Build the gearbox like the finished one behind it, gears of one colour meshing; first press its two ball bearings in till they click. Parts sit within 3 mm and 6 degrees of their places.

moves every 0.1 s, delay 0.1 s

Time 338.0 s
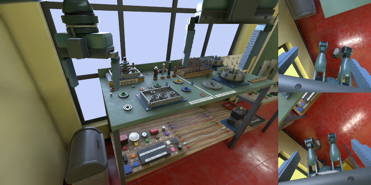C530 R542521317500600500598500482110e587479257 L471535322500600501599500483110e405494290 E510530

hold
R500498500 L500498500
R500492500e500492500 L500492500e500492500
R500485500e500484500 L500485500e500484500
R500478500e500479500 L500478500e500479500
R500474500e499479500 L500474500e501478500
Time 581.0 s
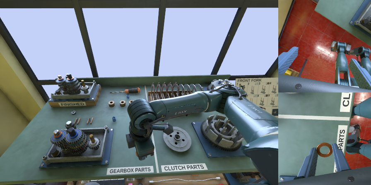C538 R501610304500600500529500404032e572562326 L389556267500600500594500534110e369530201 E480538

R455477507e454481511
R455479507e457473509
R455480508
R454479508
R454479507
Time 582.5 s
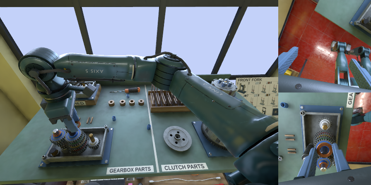C538 R447582313500600500529500404032e521538325 L389555267500600500594500534110e369529201 E480538

hold
R493501500
R486502500
R485504500
R488506500
R493508500
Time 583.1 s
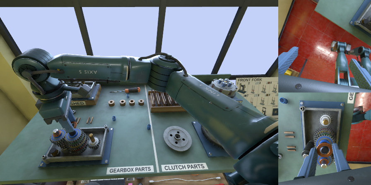C538 R443583313501600500529500404032e517538323 L389555267500600500594500534110e369529201 E480538

R497508500
R499506499
R499504499
R500502500
R502502501
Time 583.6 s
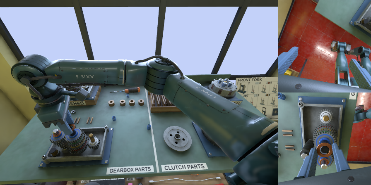C538 R441587313500600500529500404032e515539322 L389555267500600500594500534110e369529201 E480538

R501502500
R499502500
R500502500
R501502501
R500502500
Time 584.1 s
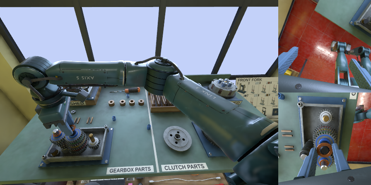C538 R441587313500600500529500404032e516540322 L389555267500600500594500534110e369529201 E480538

R499502500
R499505500
R500507500
R500509500
R500509500
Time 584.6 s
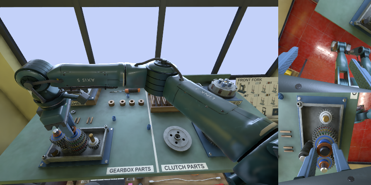C538 R441590313500600500529500404032e515541322 L389555267500600500594500534110e369529201 E480538

R500509500
R500508500
hold
hold
hold
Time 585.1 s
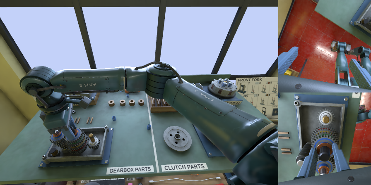C538 R441594313500600500529500404032e516543322 L389555267500600500594500534110e369529201 E480538

R500500501500499500511
hold
hold
hold
R500494500
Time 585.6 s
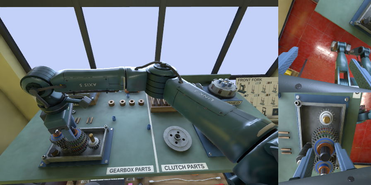C538 R441594313500600500530500405043e516543322 L389555267500600500594500534110e369529201 E480538

R500482499
R499467499500500500527
R495455499
R490449499
R486449498e485464486
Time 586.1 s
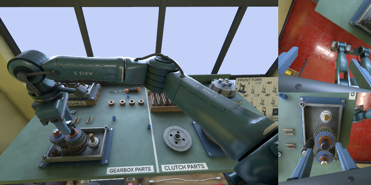C538 R440581313500600500530500405053e514536322 L389555267500600500594500534110e369529201 E480538

R485456499e487464484
R488466499e490470485
R492480499e493480489
R496491500e497490494
hold
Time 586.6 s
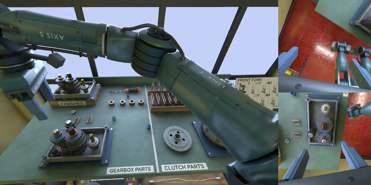C538 R434561313500600500530500405070e508520315 L389555267500600500594500534110e369529201 E480538

hold
hold
hold
hold
hold
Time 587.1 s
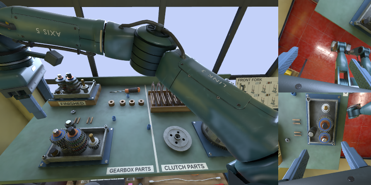C538 R434560313500600500530500405070e507519314 L389555267500600500594500534110e369529201 E480538

hold
hold
hold
hold
hold
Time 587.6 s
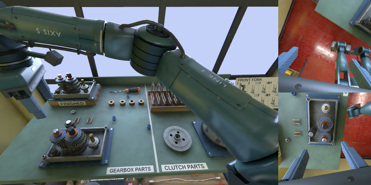C538 R434560313500600500530500405070e507519314 L389555267500600500594500534110e369529201 E480538

done
